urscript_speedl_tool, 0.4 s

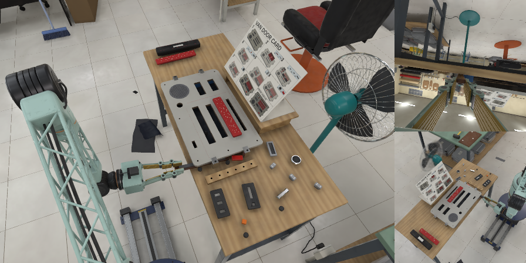R -86 1010 497, 96 8 26, -26 0 97, 25. Base. Camera 1036, 0 82 57, 100 0 0

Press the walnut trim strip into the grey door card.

speedl(in_tool([-0.001, -0.011, -0.003, -0.11, 0.00, -0.01]), a=5)
rq_move(240)
set_base([0.000, 0.000, 0.000])
